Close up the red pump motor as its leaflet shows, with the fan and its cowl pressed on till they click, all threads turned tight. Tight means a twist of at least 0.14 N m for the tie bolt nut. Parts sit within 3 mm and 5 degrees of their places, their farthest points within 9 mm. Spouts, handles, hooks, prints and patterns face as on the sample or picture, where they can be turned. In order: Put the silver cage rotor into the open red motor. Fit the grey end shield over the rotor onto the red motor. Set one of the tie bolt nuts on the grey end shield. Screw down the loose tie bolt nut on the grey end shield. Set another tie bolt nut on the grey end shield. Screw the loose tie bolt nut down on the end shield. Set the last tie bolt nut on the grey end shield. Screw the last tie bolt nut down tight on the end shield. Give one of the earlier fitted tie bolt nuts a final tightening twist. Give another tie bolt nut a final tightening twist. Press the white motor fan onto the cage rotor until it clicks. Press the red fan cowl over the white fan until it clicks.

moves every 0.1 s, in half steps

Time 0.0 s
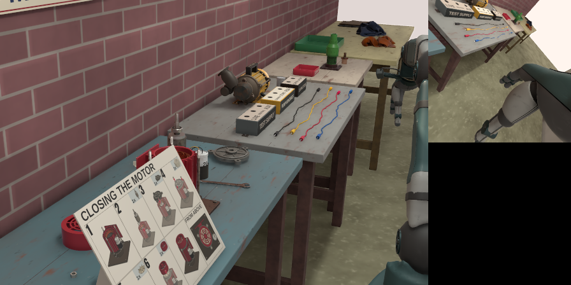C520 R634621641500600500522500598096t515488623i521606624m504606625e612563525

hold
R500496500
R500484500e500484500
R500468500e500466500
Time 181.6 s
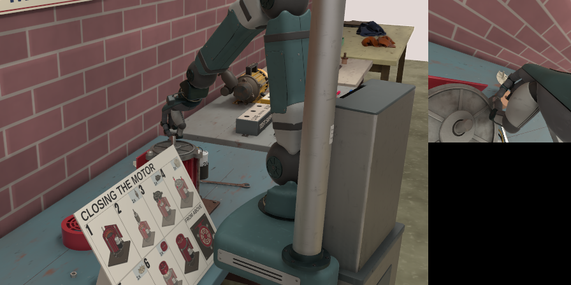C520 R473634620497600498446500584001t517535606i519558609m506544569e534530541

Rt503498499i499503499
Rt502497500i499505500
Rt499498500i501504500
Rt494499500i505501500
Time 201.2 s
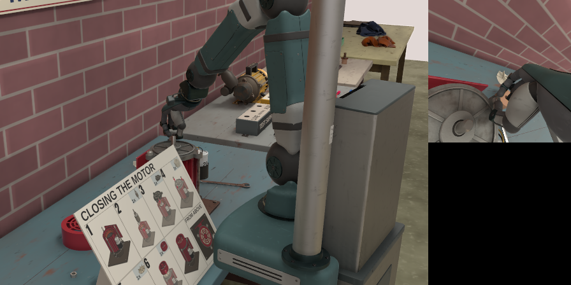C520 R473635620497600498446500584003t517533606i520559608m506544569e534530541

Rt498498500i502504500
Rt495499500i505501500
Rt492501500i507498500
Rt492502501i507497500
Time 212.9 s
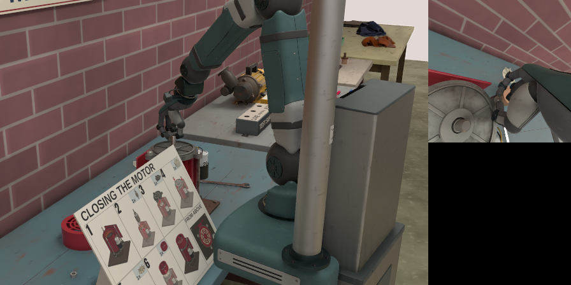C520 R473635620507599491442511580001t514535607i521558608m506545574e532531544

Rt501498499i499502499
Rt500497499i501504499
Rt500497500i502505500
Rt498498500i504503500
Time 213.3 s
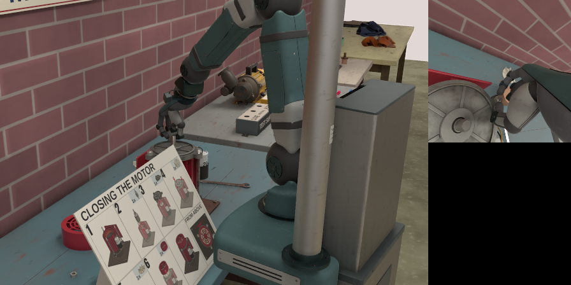C520 R473636620507599491442511580005t514533606i522562608m506545574e532531544

Rt495500500i506499500
Rt493501500i507497500
Rt493502500i504497500
Rt498504500i501496500
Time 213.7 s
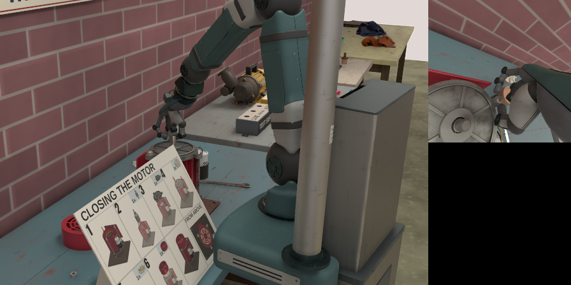C520 R473636620507599491442511580003t506534606i529560608m506545574e532531544

Rt502506500i497494499
Rt505508499i495492498
Rt505505499
Rt505504499
Ri498496498
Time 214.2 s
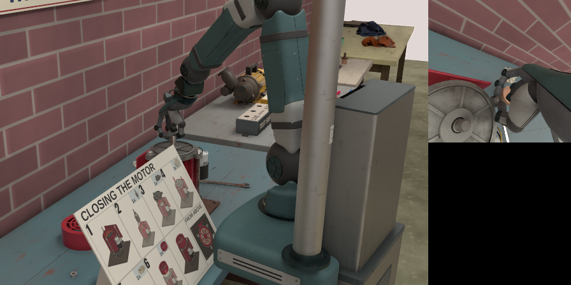C520 R473635620507599491442511580000t509537607i526556608m506545574e532531544

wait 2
Ri497496498
Rt504503498
Rt505503498
hold
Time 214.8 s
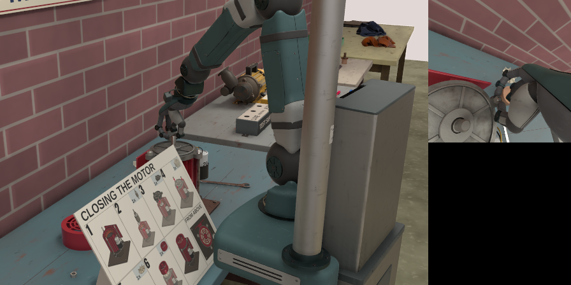C520 R473635620507599491442511580000t509537607i525557608m506545574e532531544

Rt501499500i501501500
Rt498497500i502503500
Ri503504500
Rt498498500
Rt498499500i503501500
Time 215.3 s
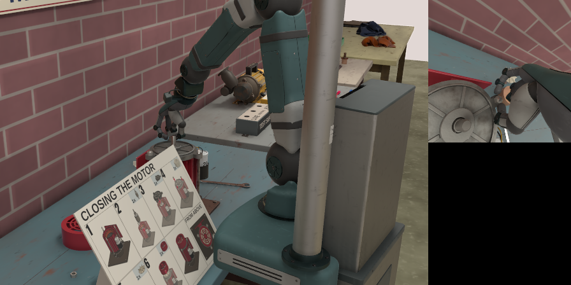C520 R473636620507599491442511580003t508534606i527560608m506545574e532531544

Rt497500500
Ri501499500
Rt499502500i499498500
Rt503504499i498495498
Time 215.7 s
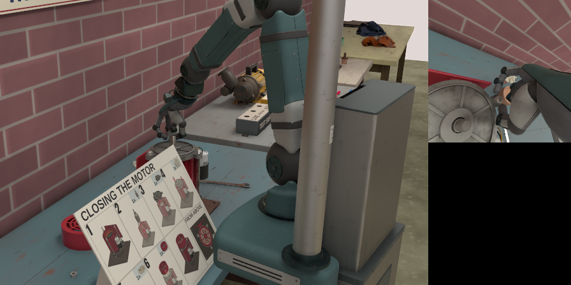C520 R473636620507599491442511580002t505534606i529559608m506545574e532531544

Rt505507499i496493498
Rt506507498i496493497
Rt505504499i497496499
hold
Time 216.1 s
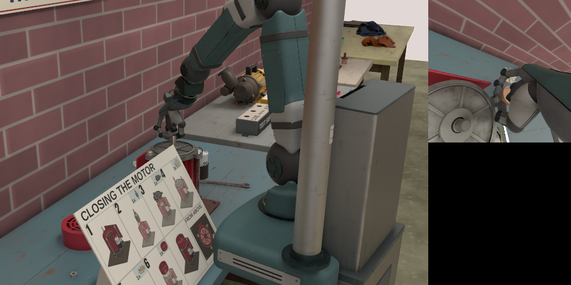C520 R473635620507599491442511580000t509538607i527556608m506545574e532531544

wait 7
Rt499499500i501502500
Rt497497500i503504500
hold
hold
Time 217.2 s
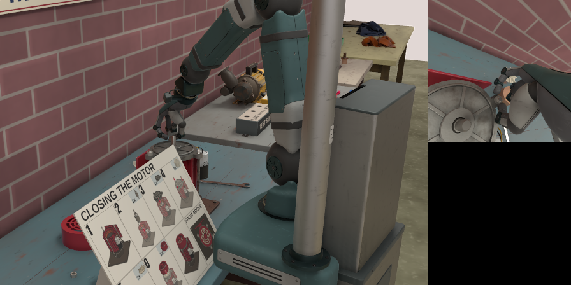C520 R473636620507599491442511580001t507535607i529559608m506545574e532531544

Rt499499500
Rt499500500
Ri499499500
Rt501503499i498497499
Rt504506499i497494498
Rt506507498i496493498
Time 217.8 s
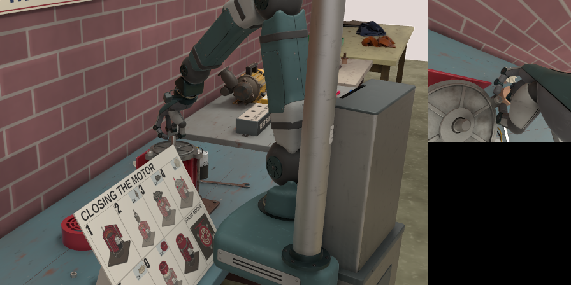C520 R473636620507599491442511580000t507537606i528557607m506545574e532531544

Rt506504499
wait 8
Rt503505498
Rt500501499i500500499
Rt497498500i502503500
Rt497497500i503504500
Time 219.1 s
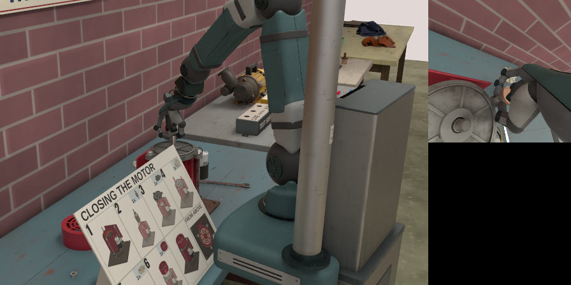C520 R473635620507599491442511580000t508537606i527556608m506545574e532531544

Rt501496500i500505500
Rt506496500i495505500
Rt510497500i491504500
Rt509498500i491503500
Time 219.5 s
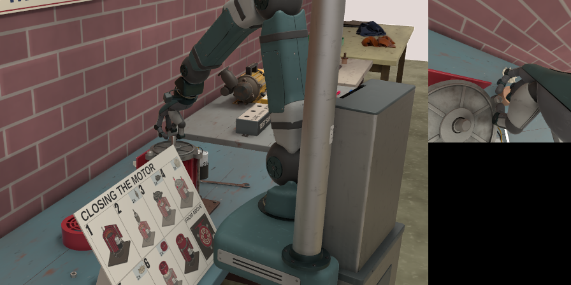C520 R473636620507599491442511580006t513533606i523563608m506545574e532531544

Rt499500500i501500500
Rt501497500i498501500m500499500
Rt502497500
Rt503504500i496495500
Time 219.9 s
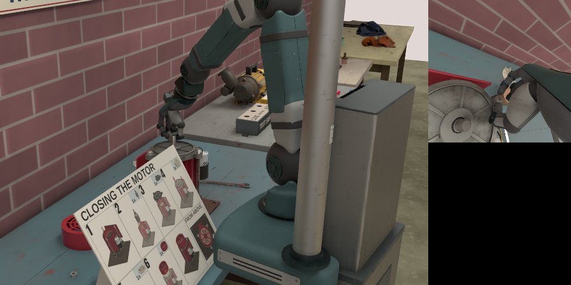C520 R473636620507599491442511580009t516530606i519564608m506544574e532531544

Rt502505500i499495500
Ri500495500
Rt500498499i500499499
Rt500500499i500498498m500500499
Rt501502498i501496497m500500497
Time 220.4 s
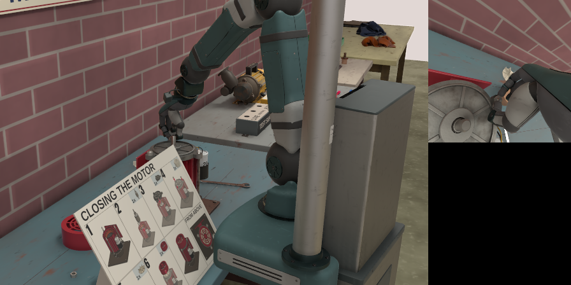C520 R473636620507599491442511580004t517533606i518559607m506544574e532531544

hold
Rt501503499i501496499m500500497
Rt500503499m500500497
Ri501495498m500500497
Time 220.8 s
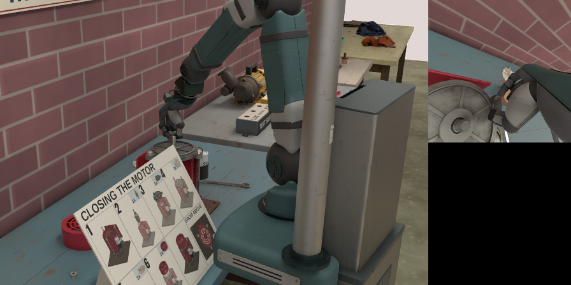C520 R473635620507599491442511580003t518534606i519559608m507544570e532531544

Rm500500497
Rt500503499m500500497
hold
Rm500500497
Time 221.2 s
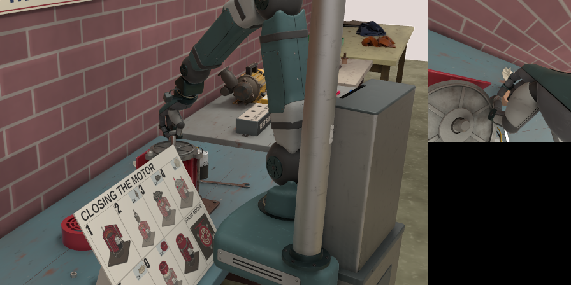C520 R473635620507599491442511580002t518534606i519559608m507544566e532531544

hold
Rm500500497
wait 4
Ri500499499m500500501
Rt500498500i500504500m500500502
